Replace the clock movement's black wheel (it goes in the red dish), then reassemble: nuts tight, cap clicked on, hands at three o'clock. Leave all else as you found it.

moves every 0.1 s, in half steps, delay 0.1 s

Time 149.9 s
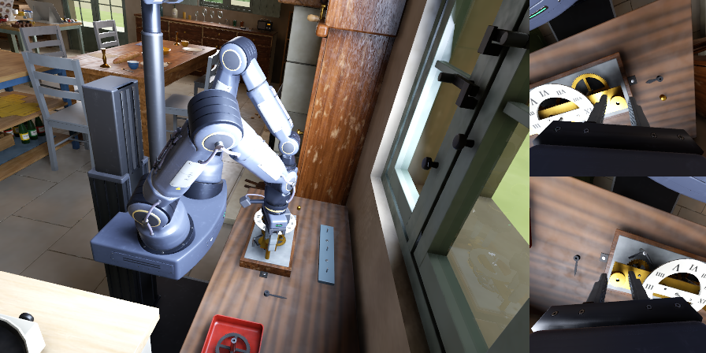C530 R523667435500600500484500599037e483557392 L534667493500600500560500580035e486547501

R498500502500588500500 L498500500502588500500
R498500502500614500500 L498498500500614500500
R498500502500618500500 L498498500500618500500
R498500502500618500500 L498498500500618500500
R498500500500616500500 L498498500500618500500
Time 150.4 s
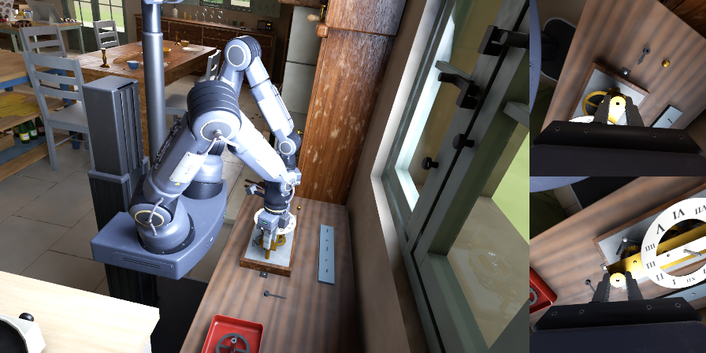C530 R523667435500600500567500574026e482554398 L534667493501600500600499504026e490546511

R498500500500618500500 L498498500500618502500
R498500500500616500500 L498498500500616502500
R498500500500618500500 L498498500500618500500
R498500500500616500500 L498498500500616502500
R498500500500620500500 L496498501500618502500
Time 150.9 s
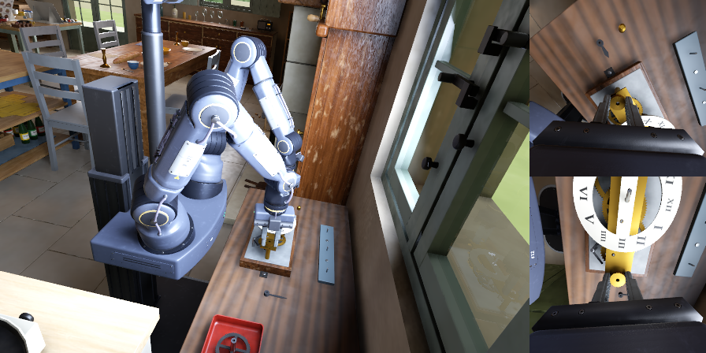C530 R523667435500600500595500469026e480551405 L534667493500600500544500410026e494547521

R498500500500618500500 L496498501500616500500
R498500500500616500500 L496498501500614500500
R498500500500616500500 L496498501500616500500
R498500500500614500500e491492538 L496498501502616500500
R498500500500618500500 L496498501502618500500
